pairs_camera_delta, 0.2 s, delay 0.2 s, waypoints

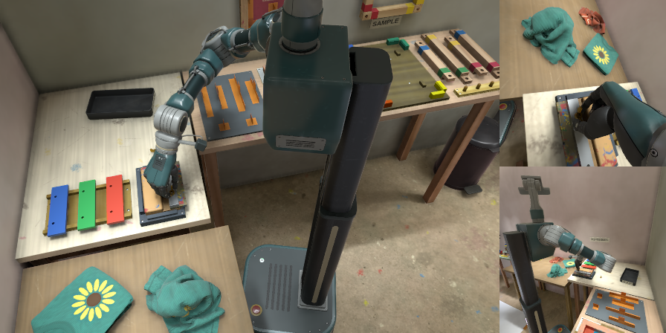R -229 68 1161, 8 54 84, -47 76 -44, 6, tips 16 31 124, 15 62 126, 6 43 74, -10 40 66, -21 39 59. Base. Camera 1005, -1 -64 -77

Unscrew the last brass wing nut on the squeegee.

position x=+0 y=+0 z=+0 rotation rx=-0.8 ry=-32.4 rz=-39.0 grip=-1 thumb thumb_x=-2 thumb_y=+0 thumb_z=+0 index index_x=+0 index_y=+1 index_z=+0 middle middle_x=+0 middle_y=+0 middle_z=+0 ring ring_x=+0 ring_y=+0 ring_z=+0 little little_x=+0 little_y=+0 little_z=+0 | base forward=+0 left=+0 turn_left=+0.0
